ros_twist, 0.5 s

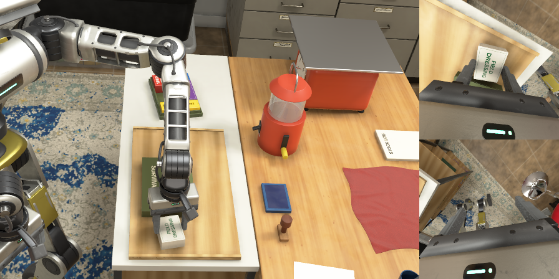R 370 -264 199, 0 0 -100, 0 -100 0, 110. L 495 101 45, 0 -1 -100, -72 -70 1, 58. Base. Camera 926 -723 1162, -30 69 -66, 87 48 11

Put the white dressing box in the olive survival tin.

right_twist: {linear: {x: 0.000, y: 0.000, z: 0.000}, angular: {x: 0.00, y: 0.00, z: 0.00}}
right_gripper: {position: 0.110}
left_twist: {linear: {x: -0.019, y: 0.031, z: 0.098}, angular: {x: 0.00, y: 0.00, z: 0.00}}
left_gripper: {position: 0.054}
cmd_vel: {linear: {x: 0.000, y: 0.000}, angular: {z: 0.000}}
